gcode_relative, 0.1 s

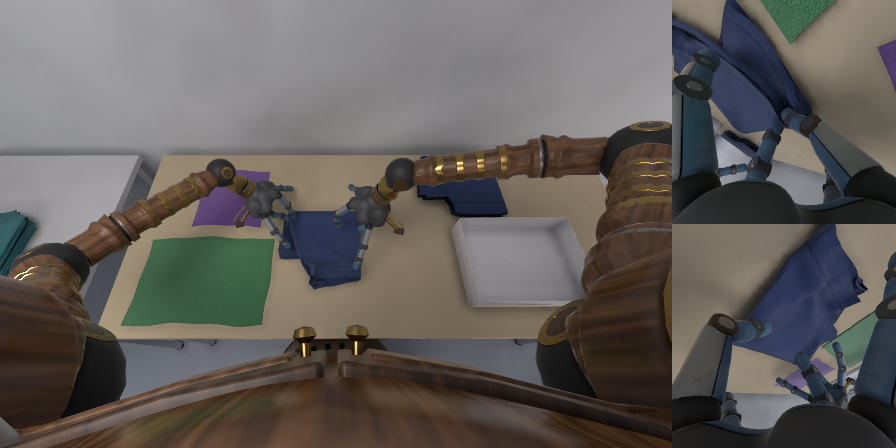R 511 -66 911, -1 39 -92, 1 92 39, 55, tips 0 -37 179, 146 0 157, 0 37 179, -146 0 158. L 588 152 849, -7 -58 -81, -5 81 -58, 0, tips 0 8 182, 116 0 177, 0 -11 183, -128 0 172. Base. Camera 101 -2 1704, 47 -2 -89, -3 -100 0

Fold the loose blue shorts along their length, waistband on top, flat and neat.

T1 G91 G1 X-12.3 Y11.7 Z-0.2 A-2.7 B-0.8 C0.0 S55.0
